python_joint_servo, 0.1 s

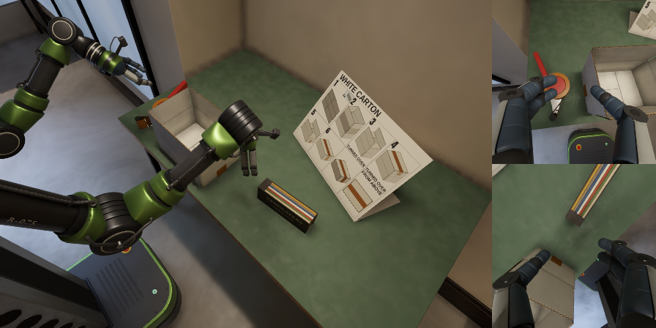R joints 9 18 99 29 -87 129, 616 -263 202, 8 -8 -99, -69 -72 0, 72, tips 0 -45 145, 12 44 147, -12 44 147. L joints 12 -1 124 52 -95 72, 550 201 262, 66 -9 -74, -14 -99 0, 50, tips 0 34 145, 12 -33 146, -12 -33 147. Torso joints 689. Base. Camera 277 -612 855, 39 43 -81, 74 -67 0
right.servo_j([0.160, 0.307, 1.731, 0.499, -1.520, 2.245])
right.gripper.move(0.072)
right.move_thumb(0.000, -0.045, 0.145)
right.move_index(0.012, 0.044, 0.147)
right.move_middle(-0.012, 0.044, 0.147)
left.servo_j([0.211, -0.024, 2.167, 0.899, -1.658, 1.263])
left.gripper.move(0.050)
left.move_thumb(0.000, 0.034, 0.145)
left.move_index(0.012, -0.033, 0.146)
left.move_middle(-0.012, -0.033, 0.147)
torso.move(0.689)
base.move(0.000, 0.000, 0.000)

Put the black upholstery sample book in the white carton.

right.servo_j([0.207, 0.344, 1.627, 0.439, -1.441, 2.357])
right.gripper.move(0.078)
right.move_thumb(0.000, -0.048, 0.145)
right.move_index(0.012, 0.047, 0.147)
right.move_middle(-0.012, 0.047, 0.147)
left.servo_j([0.210, -0.024, 2.167, 0.898, -1.659, 1.264])
left.move_middle(-0.012, -0.032, 0.146)
